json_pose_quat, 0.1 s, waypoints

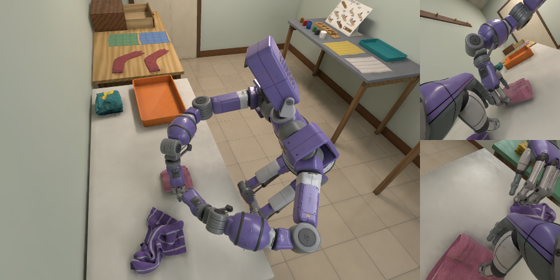R 563 18 53, 1 -33 -94, -2 94 -33, 47, tips 15 16 124, 21 78 125, 4 78 126, -12 79 122. L 545 152 107, 19 -42 -89, -37 80 -46, 30, tips 15 -24 125, 21 -69 125, 4 -70 125, -12 -69 122. Base. Camera 657 694 1034, -23 -66 -71, -96 28 5
{"right": {"position": [0.563, 0.018, 0.053], "rotation": [0.001, -0.011, 0.986, -0.167], "gripper": 0.047, "thumb": [0.015, 0.016, 0.124], "index": [0.021, 0.078, 0.125], "middle": [0.004, 0.078, 0.126], "ring": [-0.012, 0.079, 0.122]}, "left": {"position": [0.545, 0.152, 0.107], "rotation": [0.051, -0.210, 0.948, -0.233], "gripper": 0.030, "thumb": [0.015, -0.024, 0.125], "index": [0.021, -0.069, 0.125], "middle": [0.004, -0.070, 0.125], "ring": [-0.012, -0.069, 0.122]}, "base": [0.000, 0.000, 0.000]}

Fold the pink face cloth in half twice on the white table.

{"right": {"position": [0.562, 0.018, 0.047], "rotation": [0.000, -0.009, 0.986, -0.164]}, "left": {"position": [0.546, 0.152, 0.106], "rotation": [0.049, -0.209, 0.948, -0.233], "thumb": [0.015, -0.025, 0.125], "ring": [-0.012, -0.070, 0.122]}, "base": [0.000, 0.001, 0.000]}
